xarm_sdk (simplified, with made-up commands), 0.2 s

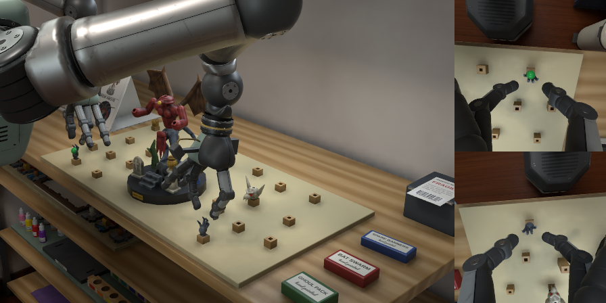R 400 -234 86, -18 0 -98, 0 100 0, 34, tips 0 -26 144, 23 102 129, 0 25 147, -23 102 129. L 399 263 87, -18 0 -98, 1 100 0, 34, tips 0 27 145, 23 -103 129, 0 -25 146, -23 -102 129. Base. Camera -264 -1044 638, 61 69 -39, 75 -66 0
right.set_servo_cartesian([400.1, -234.3, 86.4, -179.9, -10.5, -179.9])
right.set_gripper_position(228)
right.move_thumb(0.0, -26.5, 144.4)
right.move_index(23.0, 102.3, 129.0)
right.move_middle(0.0, 25.1, 146.5)
right.move_ring(-23.0, 102.4, 129.4)
left.set_servo_cartesian([399.5, 263.4, 86.6, -180.0, -10.1, 179.6])
left.set_gripper_position(230)
left.move_thumb(0.0, 26.9, 144.9)
left.move_index(23.0, -102.6, 129.2)
left.move_middle(0.0, -24.8, 146.3)
left.move_ring(-23.0, -102.4, 129.4)
base.move(0.0, 0.0, 0.0)

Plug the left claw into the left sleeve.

right.set_servo_cartesian([397.5, -234.7, 73.7, -179.9, -10.5, -179.9])
right.set_gripper_position(229)
right.move_thumb(0.0, -26.6, 144.4)
right.move_index(23.0, 102.4, 129.0)
right.move_middle(0.0, 25.2, 146.5)
right.move_ring(-23.0, 101.7, 129.7)
left.set_servo_cartesian([399.5, 263.6, 86.4, -180.1, -10.0, 179.5])
left.move_thumb(0.0, 26.2, 144.8)
left.move_index(23.0, -101.8, 129.8)
left.move_middle(0.0, -24.5, 146.2)
left.move_ring(-23.0, -102.7, 129.3)
